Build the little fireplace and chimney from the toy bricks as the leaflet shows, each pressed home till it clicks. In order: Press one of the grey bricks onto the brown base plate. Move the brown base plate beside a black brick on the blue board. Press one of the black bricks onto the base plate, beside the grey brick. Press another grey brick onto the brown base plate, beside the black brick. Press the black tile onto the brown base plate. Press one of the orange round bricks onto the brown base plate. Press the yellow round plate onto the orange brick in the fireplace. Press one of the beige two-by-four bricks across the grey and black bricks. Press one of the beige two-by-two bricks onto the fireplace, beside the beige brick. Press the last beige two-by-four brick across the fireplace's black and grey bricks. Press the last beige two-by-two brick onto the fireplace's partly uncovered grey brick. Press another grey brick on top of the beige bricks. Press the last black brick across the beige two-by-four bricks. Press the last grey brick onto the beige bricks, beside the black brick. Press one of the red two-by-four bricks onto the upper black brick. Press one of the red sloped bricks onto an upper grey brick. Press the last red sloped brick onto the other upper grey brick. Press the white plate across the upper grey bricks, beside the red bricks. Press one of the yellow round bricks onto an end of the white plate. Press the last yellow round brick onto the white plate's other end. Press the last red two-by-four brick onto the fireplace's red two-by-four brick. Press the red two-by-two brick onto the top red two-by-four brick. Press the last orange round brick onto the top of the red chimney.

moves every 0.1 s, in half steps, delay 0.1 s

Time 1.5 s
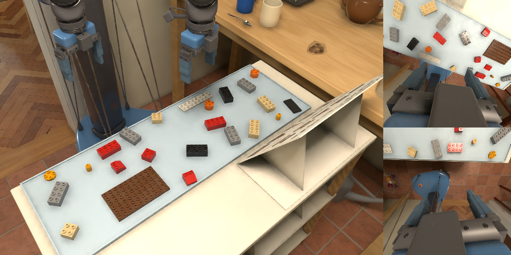C548 R429646438500600500437500423094e389611503 L508642434500600500437500423094e486595510

hold
B502501497
B508502491
B516504483
B523505475
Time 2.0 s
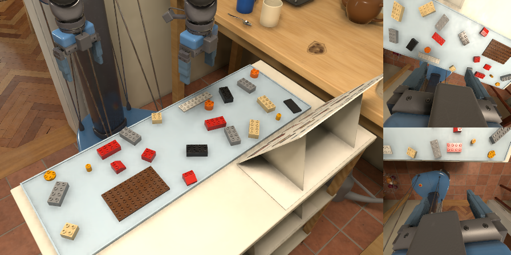C548 R429646437500600500436500423094e390611502 L507642432500600500435500424094e487595509

B529506469
B532507466
B532507465
B530507466
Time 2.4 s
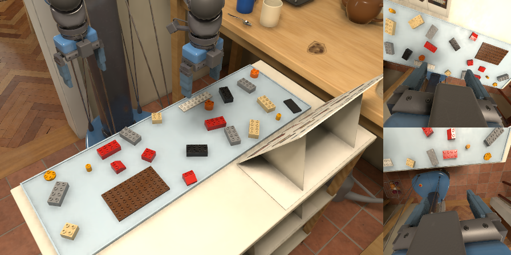C548 R432646430500600500428500431094e398611500 L510643417500600500428500431094e496595497

B527506470
B521505476
B514503483
B507502492
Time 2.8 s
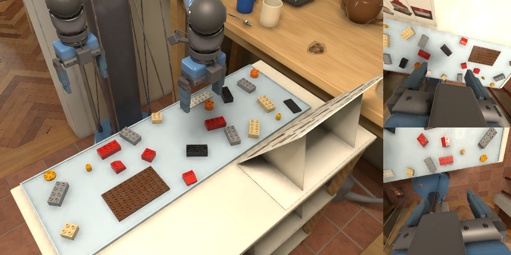C548 R433646424500600500422500437094e406611496 L509643404500600500422500437094e503595484

hold
hold
hold
hold
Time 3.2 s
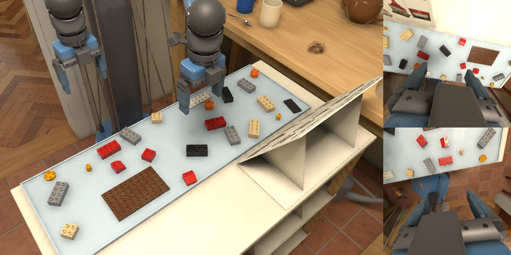C548 R433646424500600500422500438094e407611496 L509642403500600500422500438094e504595482

hold
hold
hold
hold
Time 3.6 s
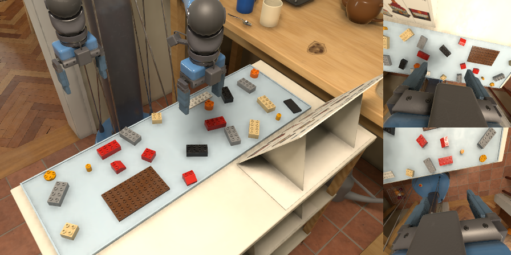C548 R433646423500600500422500438094e407611496 L509643403500600500422500438094e504595483

hold
R504498495500494500500 L504490510500504500500
R509498485500486500500 L510484520500510500479
R520504471500474500500 L519486535500518500500
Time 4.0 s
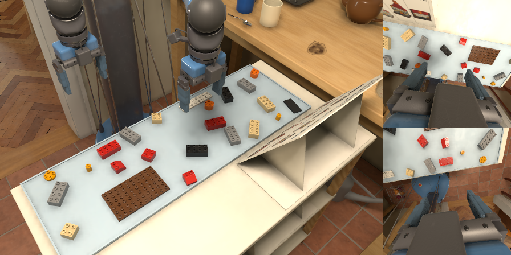C548 R434646423500600500424500435094e407611495 L510641405500600500420500440094e504596483

R530510458500464500500 L529494550500528500500
R537512446500454500500 L538506566500536500500
R542514439500444500500 L543518577500540500500
R546524437500442500500 L543528582502544499500
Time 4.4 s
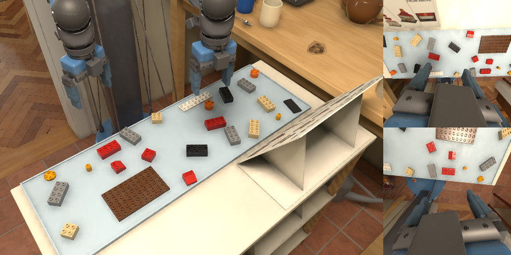C548 R440648412500600500448500415094e410613484 L517641417500600499408499460073e506602492

R545540435499442498500 L544538583502544499500
R545564432497442499500 L546548582502544499500
R546582434497442499500 L545556580502544499500
R545592435500442500500 L543568582502544499500
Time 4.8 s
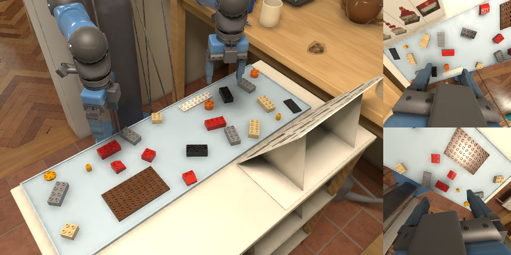C548 R451660397500600500491500400094e416614470 L527650435500600500400500493073e507609509

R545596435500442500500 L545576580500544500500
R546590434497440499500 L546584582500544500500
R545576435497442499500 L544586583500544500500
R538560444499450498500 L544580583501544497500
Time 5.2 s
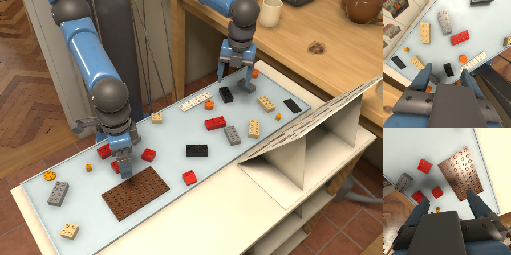C548 R459678384500600501531501405094e424613455 L536666451499600500403499523073e506613525

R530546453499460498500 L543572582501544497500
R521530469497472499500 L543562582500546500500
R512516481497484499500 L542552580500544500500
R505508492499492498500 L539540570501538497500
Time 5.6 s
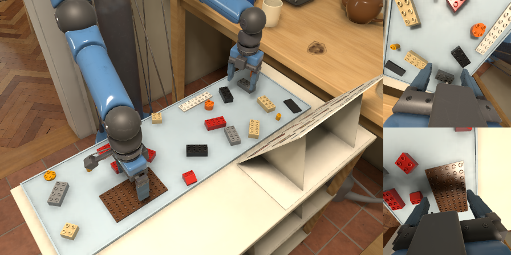C548 R466690373500600500560500420094e431608442 L548684472499600500419499558073e502614535

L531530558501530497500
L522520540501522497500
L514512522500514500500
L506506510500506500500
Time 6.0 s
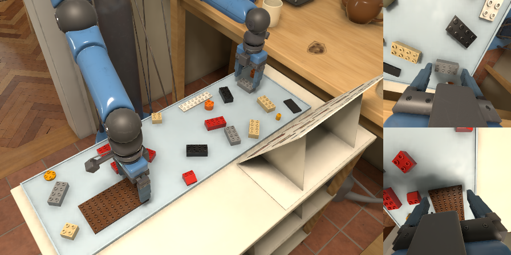C548 R467690373500600500562500422094e432608440 L554689482500600500432500573073e500614539

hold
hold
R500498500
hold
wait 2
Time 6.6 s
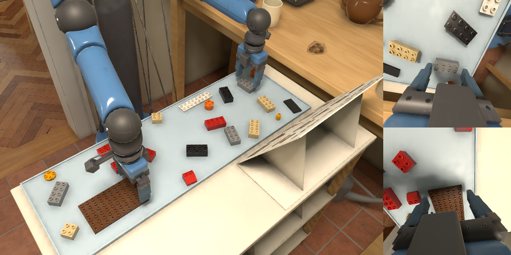C548 R467690372500600500562500422094e432608440 L555690484500600500434500575073e499614539

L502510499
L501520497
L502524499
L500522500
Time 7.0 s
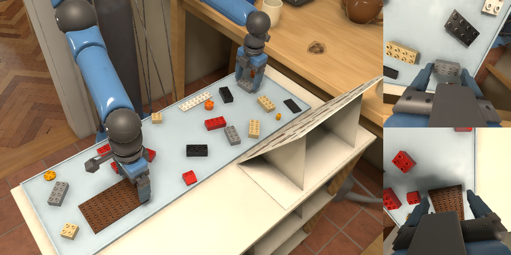C548 R467690372500600500562500422094e432608440 L555693483500600500434500575073e500614539

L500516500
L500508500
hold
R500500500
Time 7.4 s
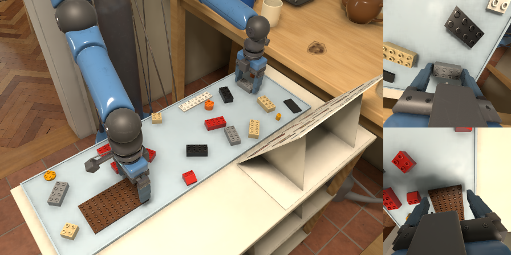C548 R467690372500600500562500422094e432608440 L555696483500600500434500575073e501614538

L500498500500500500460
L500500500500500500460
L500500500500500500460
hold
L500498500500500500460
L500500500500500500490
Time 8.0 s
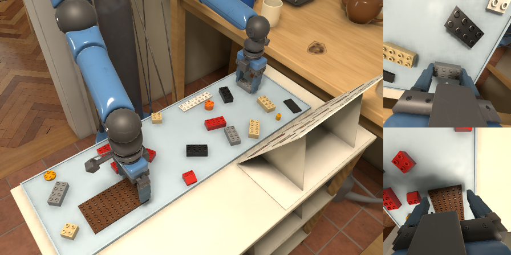C548 R467690372500600500562500422094e432608440 L555696483500600500434500575063e501614538

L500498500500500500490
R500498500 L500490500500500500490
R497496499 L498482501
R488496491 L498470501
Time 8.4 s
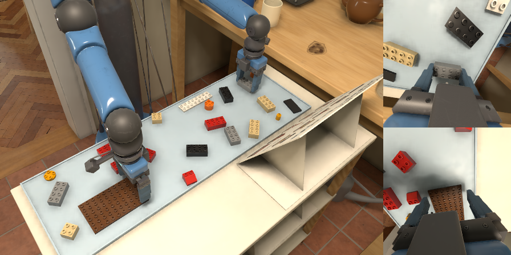C548 R467690372500600500562500422094e432608440 L555695483500600500434500575062e501614538

R472496482 L500458500
R456498471 L500464500
R449500463 L500478500
R457500468 L500490500
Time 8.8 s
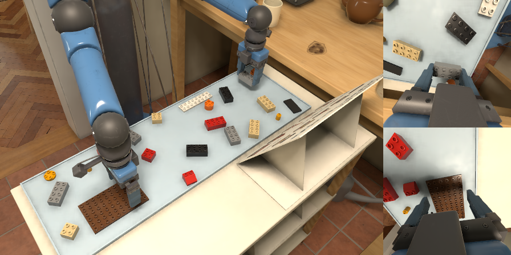C548 R459689367501600500562500421094e430607439 L555687483500600500434500575062e499614539

R469502479
R482504490499500503500 L500500500500498500500
R495504496
hold
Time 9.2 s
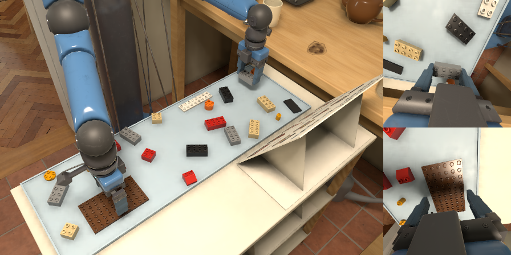C548 R453690363500600500562500421094e428606435 L555687483500600500433500575062e499614539

hold
hold
hold
hold
R498510501
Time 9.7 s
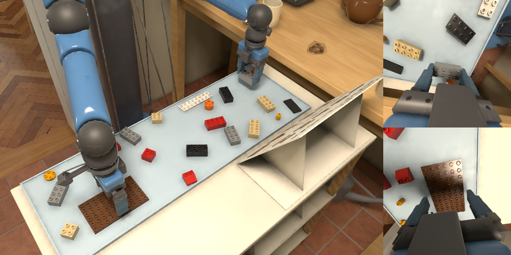C548 R454690363500600500562500421094e429606435 L555687483500600500433500575062e499614539

R498522501
R498524501
R498522501
R500516500
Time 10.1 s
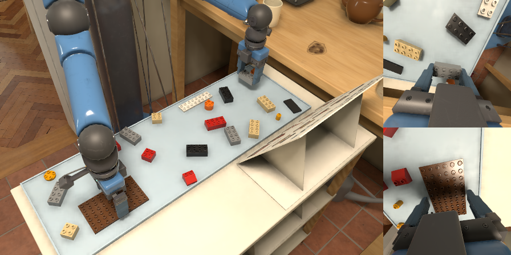C548 R453693363499600500562500421094e429605433 L555687483500600500433500575062e499614539

R502508499499500498460
R500502500499500498460
R498500501500500500460
R500498500
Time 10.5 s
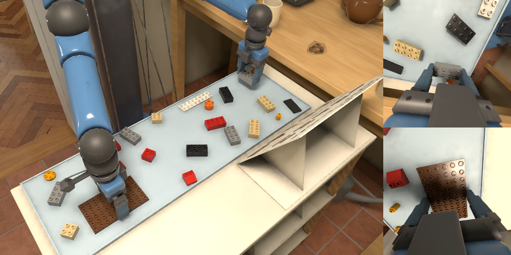C548 R453697363500600500562500421094e429605433 L555687483500600500433500575062e499614539

R501498502500500500460
R500498500500500500490
R500498500500500500490
R500488500500500500490
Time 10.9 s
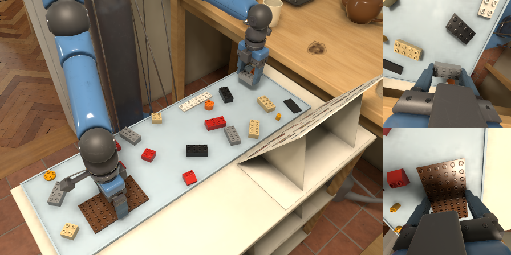C548 R453696364500600500562500421089e429605433 L555687483500600500433500575062e499614539

R502474503
R510458517
R519452535
R533464557
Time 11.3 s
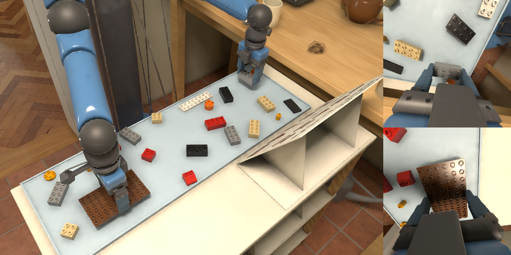C548 R455690366500600499562500421089e429607437 L555687483500600500433500575062e499614539

R548480578
R559492595
R565498606
R567500609
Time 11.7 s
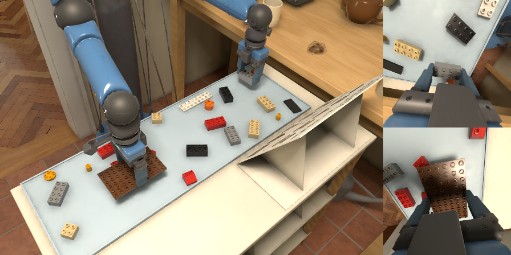C548 R467685384500600499562500421089e427611450 L555687483500600500433500575062e499614539

R565500610
R565502610502498499500
R566502607
R559506595
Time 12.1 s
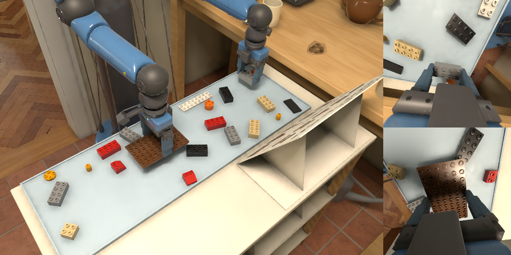C548 R482686408499600499563500422089e425614462 L555687483500600500433500575062e499614539

R548512578
R532516553
R519520531
R511526514
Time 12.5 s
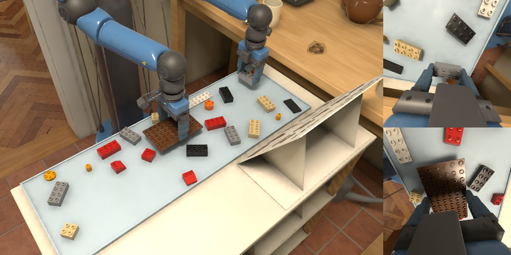C548 R491688423499600500563500422089e425614465 L555687483500600500433500575062e499614539

R505530504
R500528500
R498524501
R500516500
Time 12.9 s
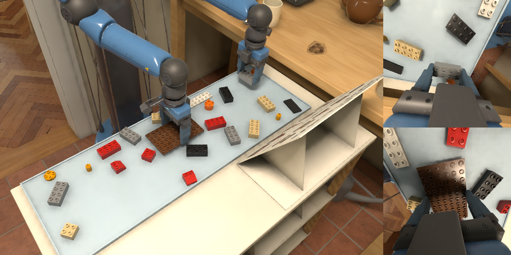C548 R492695424500600500563500422089e427614464 L555687483500600500433500575062e499614539

R500508500
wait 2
R500500500
R502500499500500500510
hold
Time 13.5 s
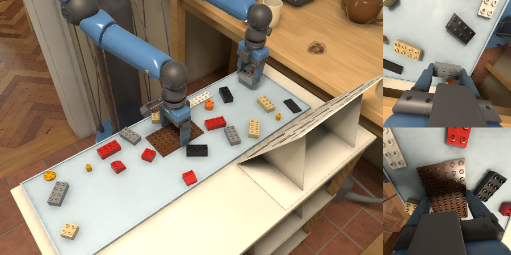C548 R492697424500600500563500422089e427613464 L555687483500600500433500575062e499614539

R500500500
hold
R500498500 L499498498
R498488501 L492492491
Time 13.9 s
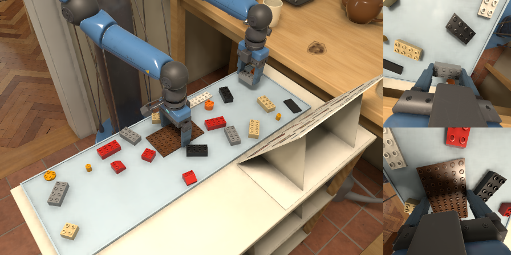C548 R492697424500600500563500422094e427613464 L555687483500600500433500575062e499614539

R498474501 L480488479
R497460499 L460486459500502500500
R492452498 L442488437
R474464492 L428492417500502500500
